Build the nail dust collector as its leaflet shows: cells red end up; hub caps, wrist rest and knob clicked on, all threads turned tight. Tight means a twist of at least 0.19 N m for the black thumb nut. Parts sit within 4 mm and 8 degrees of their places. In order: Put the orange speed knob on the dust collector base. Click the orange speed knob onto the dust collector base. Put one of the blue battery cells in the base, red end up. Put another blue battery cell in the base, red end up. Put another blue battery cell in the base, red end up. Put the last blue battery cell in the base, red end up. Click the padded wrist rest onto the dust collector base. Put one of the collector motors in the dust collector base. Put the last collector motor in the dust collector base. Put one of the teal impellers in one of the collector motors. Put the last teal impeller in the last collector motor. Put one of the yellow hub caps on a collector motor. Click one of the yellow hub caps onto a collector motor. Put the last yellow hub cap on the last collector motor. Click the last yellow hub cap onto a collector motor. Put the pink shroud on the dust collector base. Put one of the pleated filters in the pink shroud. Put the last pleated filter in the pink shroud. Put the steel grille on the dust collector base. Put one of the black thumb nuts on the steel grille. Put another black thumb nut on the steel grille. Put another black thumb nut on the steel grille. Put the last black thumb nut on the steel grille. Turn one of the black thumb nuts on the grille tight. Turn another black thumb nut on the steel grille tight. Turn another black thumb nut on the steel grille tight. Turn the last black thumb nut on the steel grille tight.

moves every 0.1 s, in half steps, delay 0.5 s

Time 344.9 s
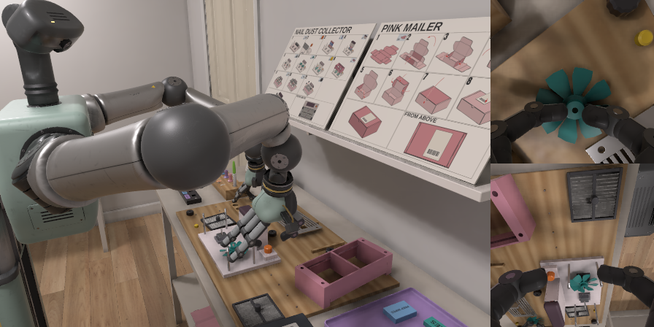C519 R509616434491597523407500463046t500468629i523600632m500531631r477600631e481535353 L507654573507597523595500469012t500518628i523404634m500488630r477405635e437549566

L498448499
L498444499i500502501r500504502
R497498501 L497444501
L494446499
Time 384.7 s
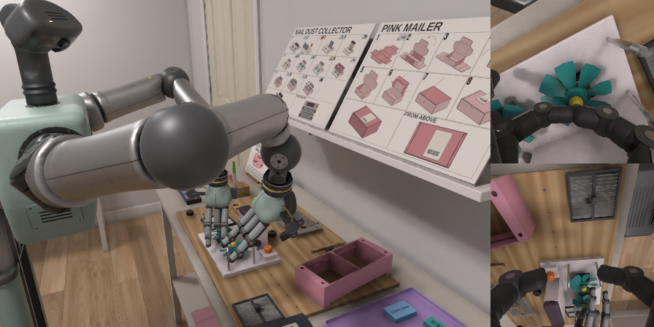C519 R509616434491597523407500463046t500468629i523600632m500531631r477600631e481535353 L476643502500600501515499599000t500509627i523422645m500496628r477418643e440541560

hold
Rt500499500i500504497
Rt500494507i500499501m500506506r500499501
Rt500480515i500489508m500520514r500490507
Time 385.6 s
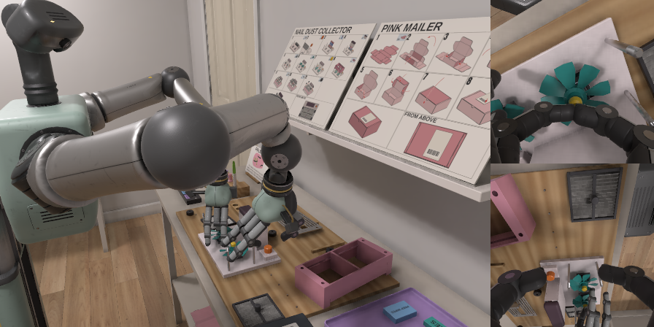C519 R509616434491597523407500463058t500462635i523599632m500538637r477598633e481535353 L475642503500600500515500599000t500509628i523423645m500496630r477422645e440540560

Lt500497498
R501500503t500501499i500497500m500500499r500497500 L497494501t500498498i500499500m500505496
R515504509498498496500t500506499i500494500m500494499r500494500 L497478501t500505500i500492497m500496499r500493496
R536512517496496495500t500509500i500491500m500490500r500491500 L498462503498502499500t500517501i500482490m500480501r500483490e489472503
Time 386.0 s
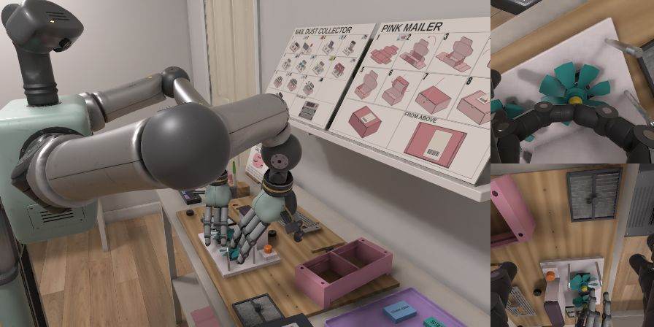C519 R509616434491597523407500463124t500428646i523576646m500569648r477576646e481535353 L475642503500600500515500599000t500509628i523423645m500496630r477422645e440540560

R561520527493494491500t500510500i500490500m500489500r500490500 L495454516499508497500t500524501i500482489m500471501r500482489
R579526535493492489500t500510500i500489500m500489500r500489500 L488454535500518496500t500522501i500483488r500486491
R589530539492490486500t500509500i500489500m500489500r500489500 L478460564498536492500t500514501i500489491m500485500r500489492
R592532541490490485500i500489500m500489500r500489500e540494589 L470464589494550490500r500492494
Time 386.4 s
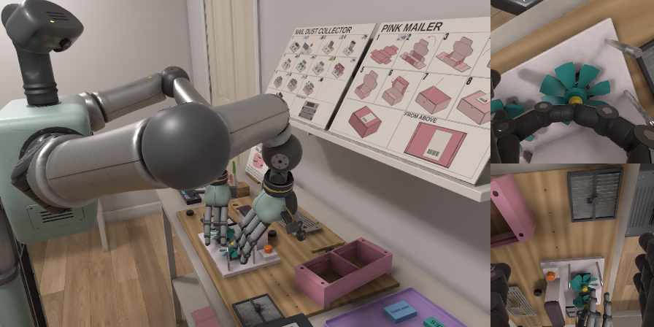C519 R510616435492597522407500462125t500427645i523572647m500570647r477571647e482534354 L475640503500600500515500599000t500510628i523421644m500496630r477421645e440539560

R594530542491490483500t500506500i500489500m500488500r500489500e537498594 L466464603494556490500m500499500
R592530541491490483500t500506500i500488500m500488500r500488500e533506594 L466462608493560489500r500498498
R588530536491492483500t500507500i500488500m500488500r500488500 L464464607493562489500t500499500
R581530532493492484500t500508499i500488500m500488500r500488500e525530580 L466464608490562489500
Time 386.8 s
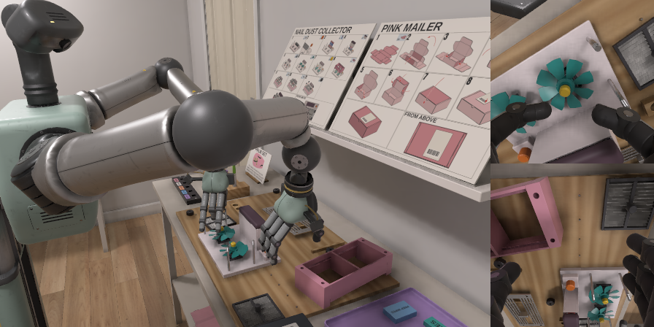C519 R527622441497599517410505457101t500439645i523559647m500557647r477559647e490533369 L473631510504600499529500596045t500531629i523401632m500469631r477403634e431532567

R554528523495494488500t500509499i500488500m500488500r500488500e518536552 L467466602491558492500m500501500r500498498
R527526509497498493500t500510500i500488500m500488500r500488500e512530530 L472466595491554492500
R509512501t500510500i500488500m500488500r500488500 L477472570493542496500
Rt500511500i500488500m500488500r500488500 L484482546497528498500
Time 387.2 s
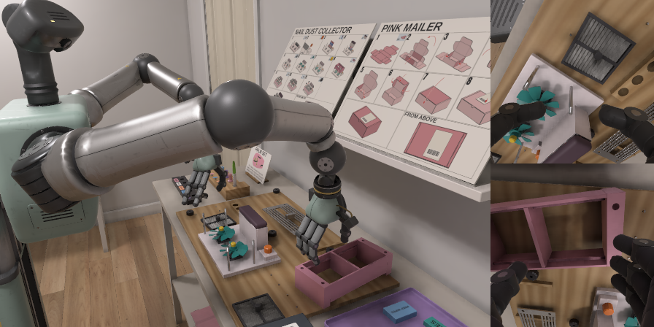C519 R548630450506599510414511450081t500445646i523545647m500544647r477545647e497534388 L466623533510599490568500574049t500534630i523398629m500468631r477399630e405531587

Rt500510500i500488500m500493500r500488500 L492492521498514499500
Rt500511500i500495500m500495500r500495500 Lr500497497
Rt500511500i500495500m500496500r500495500
Rt500512500
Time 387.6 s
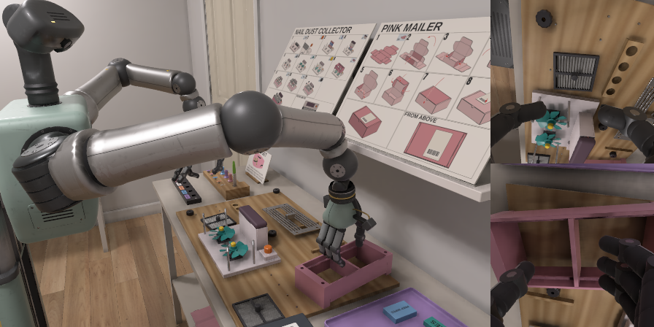C519 R556635453511599507416513447058t500454645i523532647m500530647r477532647e499539396 L460617553510597479590500543047t500533629i523398629m500469631r477400631e385534595

Rt500512500
Rt500502499i500498499m500498499r500498499 L498498499
Rt500504498i500496499m500497499r500497499 L499498497
Rt500502500i500499500m500500499r500499500
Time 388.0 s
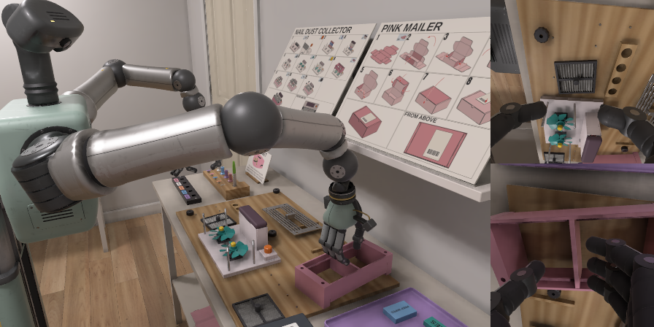C519 R556635453511599508416514447039t500465645i523522647m500522647r477522647e499539395 L460616555509597477593500537047t500533629i523398629m500469631r477400631e383535595

Rt500501500i500501500m500501500r500501500
Rt500503500i500499500m500499500r500499500
Rt500506498i500497499m500497499r500497499
Rt500503500i500501500m500501500r500501500
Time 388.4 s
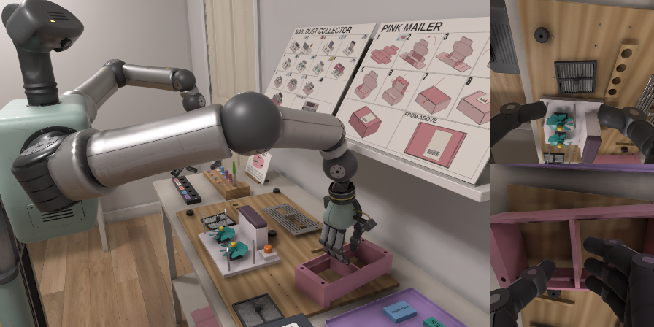C519 R556635453511599508416514447028t500473645i523519646m500519646r477519646e499539395 L460616555509597477593500537047t500533629i523398629m500469631r477400631e383534595

R496506500t500501500i500501500m500501500r500501500
R493518500t500502500i500499500m500500501r500499500
R492526502t500500501i500501501m500501501r500501501
R495526501t500501500i500499500r500499500
R497524501t500500501i500502501r500502501
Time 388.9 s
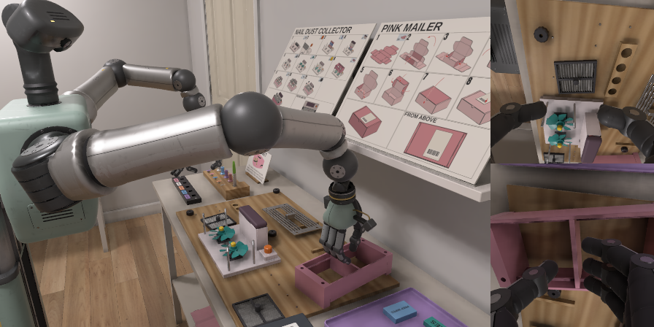C519 R556635453511599508416514447022t500478644i523517646m500518645r477518646e499539395 L460616555509597477593500537047t500533629i523398629m500469631r477400631e383534595

R498522499r500501500
R498516499
Ri500501500
hold
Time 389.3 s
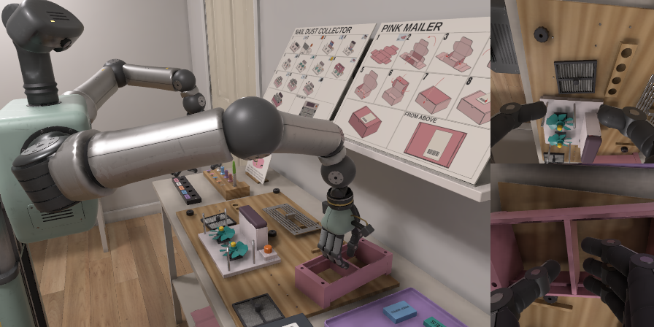C519 R555640454511599508416514447023t500478644i523519646m500519646r477519646e500542396 L460616555509597477593500537047t500533629i523398629m500469631r477400631e383534595

hold
R491498495498500503500t500502500i500497500m500498500r500498500
R486498492495500509500t500505500i500494500m500495500r500495500
R486498489494500510500
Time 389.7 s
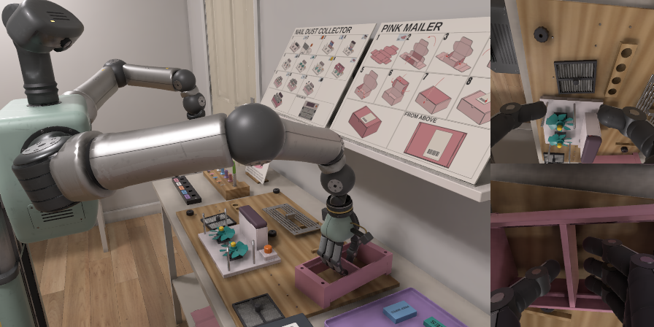C519 R555643454511599508416514447023t500478645i523520647m500519646r477520646e500544396 L460616555509597477593500537047t500533629i523398629m500469631r477400631e383534595

R484498488494500510500t500501500i500494500m500495500r500495500
R484500488492500509500t500500499i500494500m500495500r500495500
R484500488492500509500i500494500m500495500r500495500
R488500493496500507500i500494500m500495500r500495500
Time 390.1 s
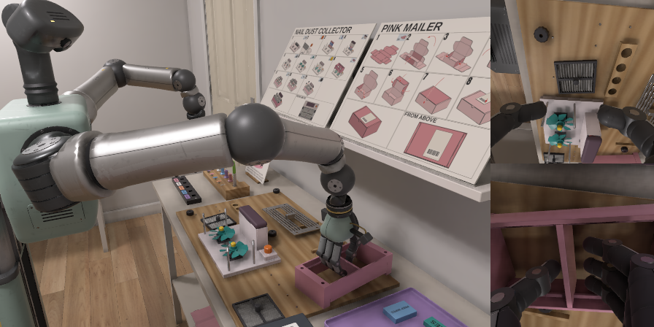C519 R553643453508599506416510447021t500480645i523518647m500518647r477518646e500544397 L460616555509597477593500537047t500533629i523398629m500469631r477400631e383534595

R493496496t500501500i500494500m500495500r500495500
R495480497i500494500m500495500r500495500
R489466496m500495500r500495500
R457474491498500499500t500503499i500498499m500499499r500499499
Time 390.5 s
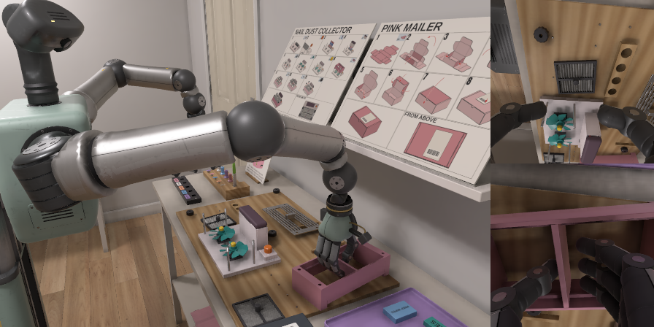C519 R550643451501600501415502447016t500478645i523511647m500512647r477512647e500543401 L460616555509597477593500537047t500533629i523398629m500469631r477400631e383534595

R424494483497500498500t500513495i500495497m500495497r500496497
R404500482495498497500t500512496m500497498r500497498e490486450
R392498487494494499500t500510497i500498499m500498499r500498499e490486459
R395484505493484503500t500519495i500499500e492478490
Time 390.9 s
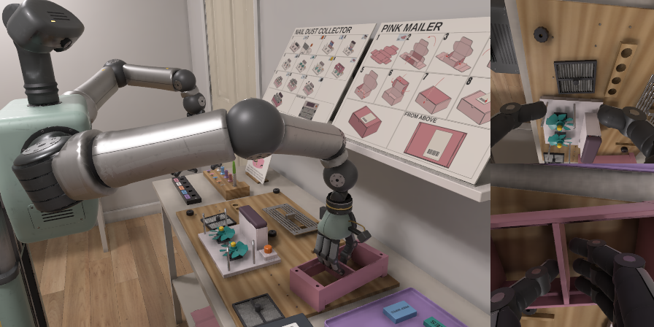C519 R549640450500600500415500447011t500478645i523505647m500507647r477507647e500541400 L460616555509597477593500537047t500533629i523398629m500469631r477400631e383534595

R407462526493474508500t500530494e495472520
R434444545493468508500t500536493m500499500r500499500e496464546
R462436556493466508500t500534493i500499499e495464562
R481428568496466507500t500524494i500498499r500498500e488450574
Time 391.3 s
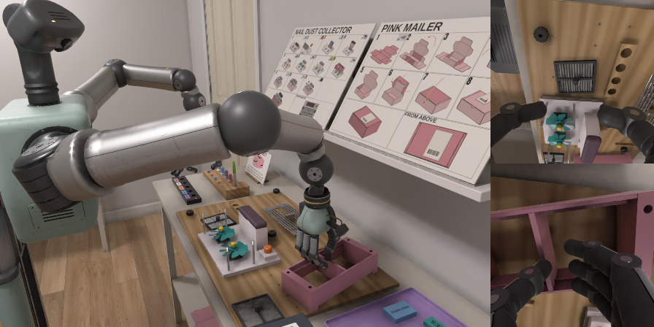C519 R534636450506600499417504445026t500459648i523501645m500503645r477504645e498537389 L460616555509597477593500537047t500533629i523398629m500469631r477400631e383534595

R490420575500468504500m500499500e478436576
R490418575501466503500t500506498i500498499m500497499r500498499e475442574
R487418573500466500500t500496503i500505502m500501501r500502502
R480422572500464500500t500498503m500500501r500502502
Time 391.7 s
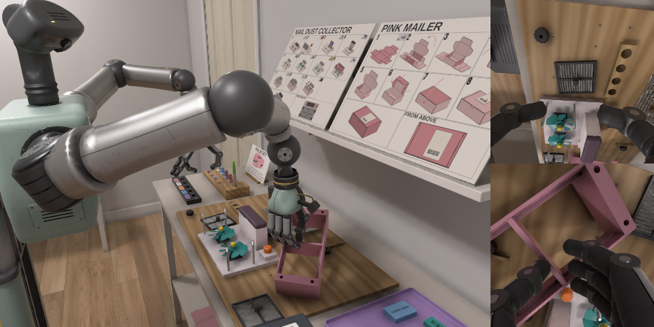C519 R520624459505600498431502428004t500481644i523501645m500503645r477503645e495529394 L459616555509597477593500537047t500533629i523398629m500469631r477400631e383535595

R472430570502460501500t500499503e460450567
R457458553501458503500t500502502e464458549
R441486537502454501500t500504501e477476526
R428516520502452501500t500505500e496496507
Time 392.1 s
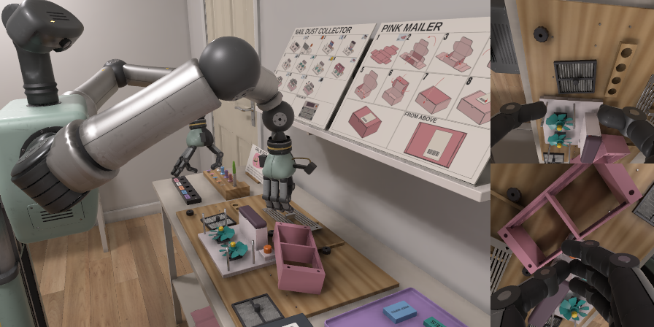C519 R518607475503600498451500413000t500489642i523499644m500504645r477502644e490516409 L460616555509597477593500537047t500533629i523398629m500469631r477400631e383535595

R422530510501454503500t500506499e509510501
R420536506501454503500t500509496i500497499m500495498r500496498
R417538507501454503500t500504498i500499500m500497499r500498499
R421536507501456503500i500499500
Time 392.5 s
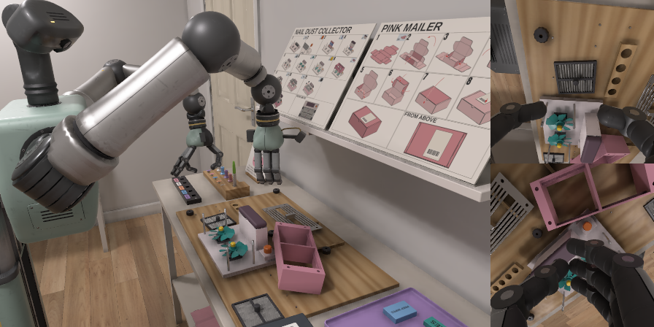C519 R509598488503600499481500402000t500488645i523504646m500504646r477504646e483508419 L459616556509597477593500537047t500533629i523398629m500469631r477400631e383535595

R427534505500460500500t500502499
R447536503500472500500
R469538500501484503500
R488538497501492503500
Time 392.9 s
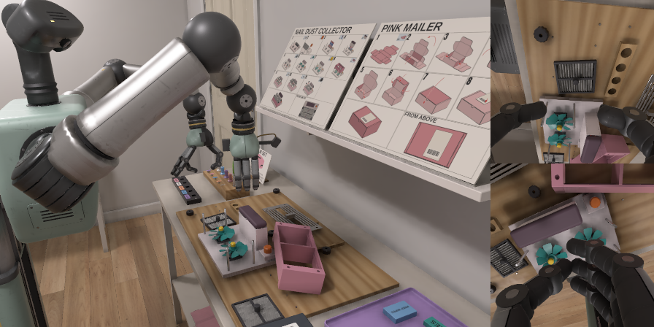C519 R492605491501600500516500401000t500492645i523503646m500506647r477502645e484509419 L460616555509597477593500537047t500533629i523398629m500469631r477400631e383534595

R497536498
R498522499
hold
hold
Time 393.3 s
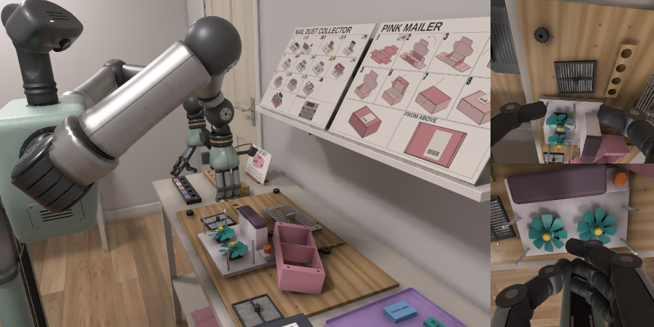C519 R481614492500600500537500407000t500491645i523503646m500506647r477502645e485512422 L459616555509597477593500537047t500533629i523398629m500469631r477400631e383534595

hold
hold
hold
R502498497
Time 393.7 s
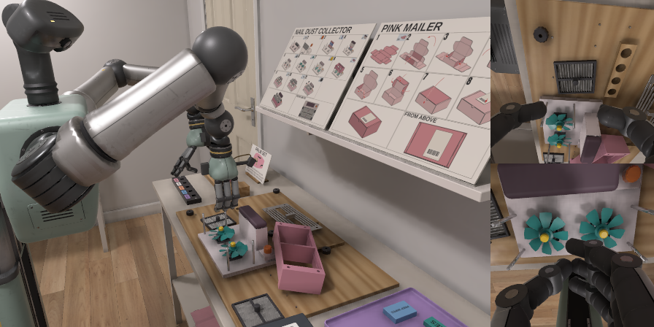C519 R480619492500600500538500408000t500491645i523503646m500506647r477502645e487515424 L460616555509597477593500537047t500533629i523398629m500469631r477400631e383534595

Rt500502499m500497499
hold
hold
R516504489501504498500t500501499i500501500m500499499r500502501
R538510479501510498500t500495500i500508501m500505500r500508502
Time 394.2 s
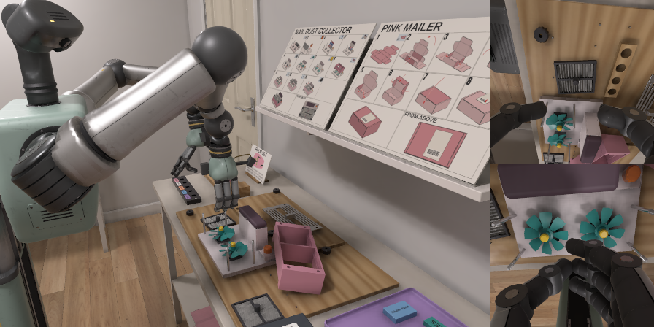C519 R480619492500600500538500408000t500491645i523503646m500506647r477502645e487515424 L460616555509597477593500537047t500533629i523398629m500469631r477400631e383534595

R563516465500516500500t500490500i500514501m500512500r500515501
R580520455500520500500t500488501i500516501m500514500r500516501
R593526449500522500500t500490500m500511500r500512500e517520464
R595526450500522500500t500494500
R597524451500524500500
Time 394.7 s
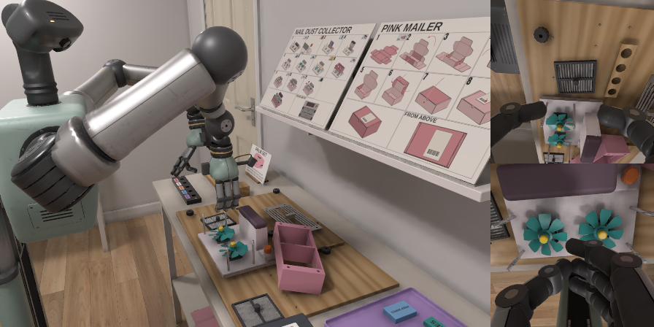C519 R483619491501600500536500407000t500491645i523503646m500506647r477503646e488516421 L459616555509597477593500537047t500533629i523398629m500469631r477400631e383534595

R595524450500524500500
R592524450500522500500e521544473
R584524452501520498500e519544479
R559526468501516498500e514534492
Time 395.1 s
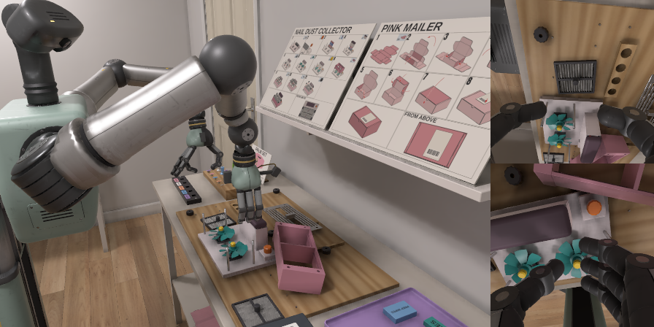C519 R501624481500600500522500402021t500480645i523519647m500519647r477518647e492520413 L460616555509597477593500537047t500533629i523398629m500469631r477400631e383534595

R529522482
R509514493
R501504498498502499500
R498498499
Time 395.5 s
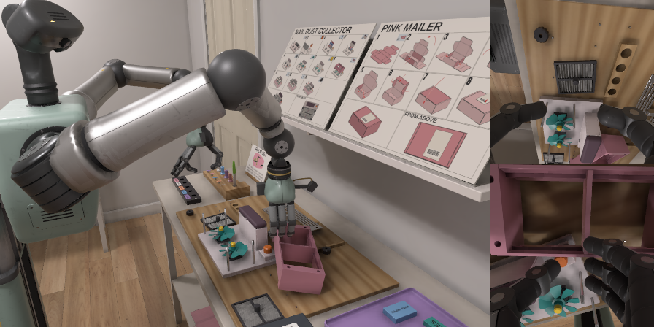C519 R522630471499600500505500400024t500478645i523520647m500520647r477520647e496528407 L460616555509597477593500537047t500533629i523398629m500469631r477400631e383535595

hold
hold
hold
hold
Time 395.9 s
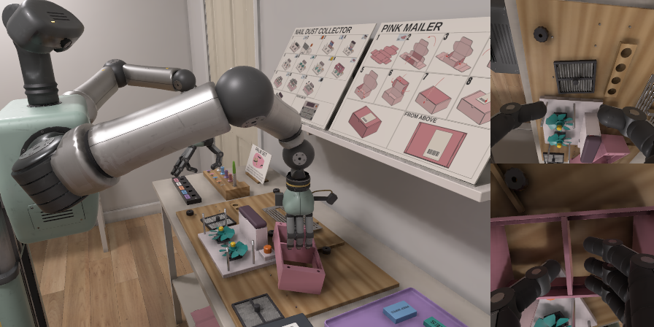C519 R528634468500600500499500400024t500478645i523520647m500520647r477520647e497530407 L460616555509597477593500537047t500533629i523398629m500469631r477400631e383535595

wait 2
R493510503
R490520506
R491526504
R495524501e508526502
R498524499e509530501
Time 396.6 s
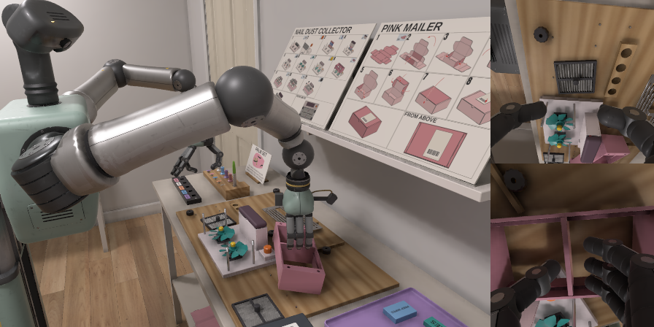C519 R528634468500600500499500400024t500478645i523520647m500520647r477520647e497530407 L460616555509597477593500537047t500533629i523398629m500469631r477400631e383535595

R499522497e508528498
hold
R498502499
hold
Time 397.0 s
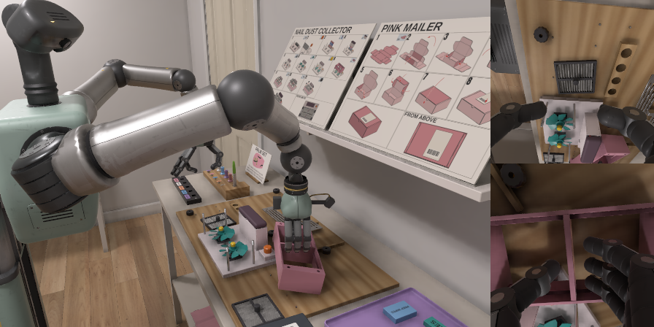C519 R527639469500600500499500400024t500478645i523520647m500520647r477520647e498534408 L460616555509597477593500537047t500533629i523398629m500469631r477400631e383535595

hold
R498502499
R498506499
hold
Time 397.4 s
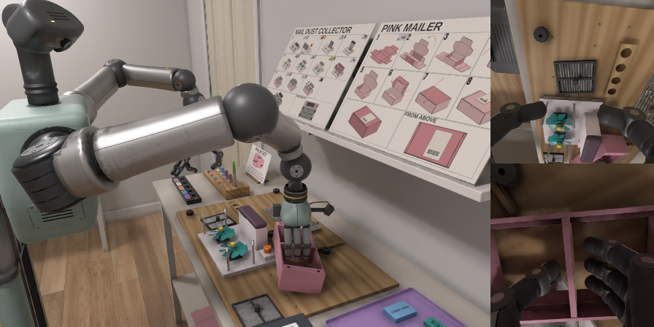C519 R527642469500600500499500400024t500478645i523520647m500520647r477520647e499537408 L460616555509597477593500537047t500533629i523398629m500469631r477400631e383534595

hold
hold
Rt500504500i500495500m500496500r500496500
Rt500505500i500494500m500494500r500495500
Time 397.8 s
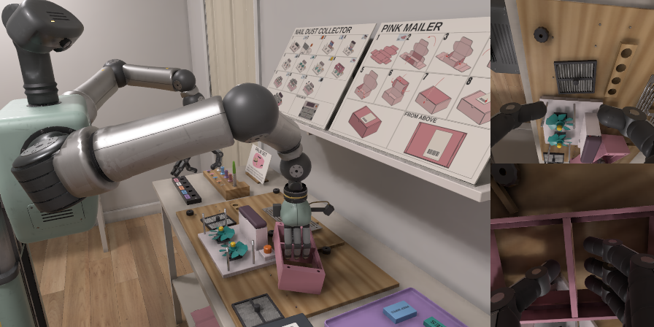C519 R527643469500600500499500400024t500478645i523520647m500520647r477520647e499538408 L460616555509597477593500537047t500533629i523398629m500469631r477400631e383535595

Rt500505500i500494500r500495500
Rt500505500i500494500m500494500r500494500
Rt500505500i500494500m500494500r500494500
Rt500505500i500494500m500494500r500494500
Rt500505500i500493500m500494500r500494500
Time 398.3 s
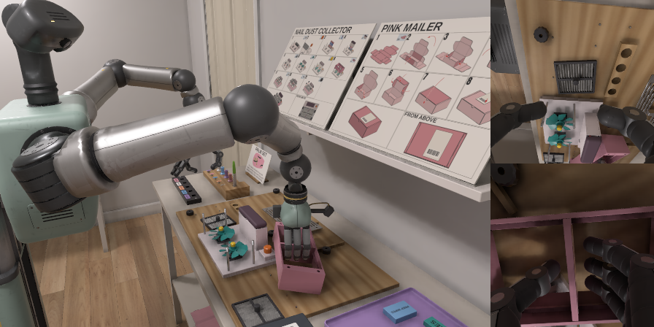C519 R527643469500600500499500400022t500480645i523519647m500519647r477519647e499538408 L460616555509597477593500537047t500533629i523398629m500469631r477400631e383535595

Rt500505500i500493500m500494500r500494500
Rt500505500i500498499m500494499r500494499
Rt500511495i500493496m500494497r500494497
R499500497t500522488i500488493m500489494r500489494
